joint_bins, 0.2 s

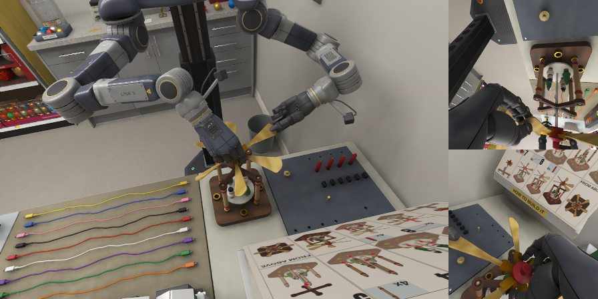R joints 25 82 -83 95 67 -61 54, 503 45 246, -14 27 -95, 92 40 -2, 34, tips 14 13 124, 15 81 125, 6 44 75, -10 41 66, -21 39 60. L joints 73 63 -81 93 119 -85 145, 446 173 247, 36 -93 -5, 53 16 84, 0, tips 16 -40 124, 24 -53 125, 7 -53 125, -10 -43 56, -22 -42 50. Torso joints 617. Base. Camera 883 -16 708, -65 5 -76, 19 98 -9

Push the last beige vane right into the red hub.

128 128 128 128 128 128 128 88 128 128 129 128 128 129 128 128 128 128 128 128 128 128 128 128 128 128 128 128 128 128 0 129 126 127 128 128 128 128 128 128 128 128 128 128 128 128 128 128 128 128
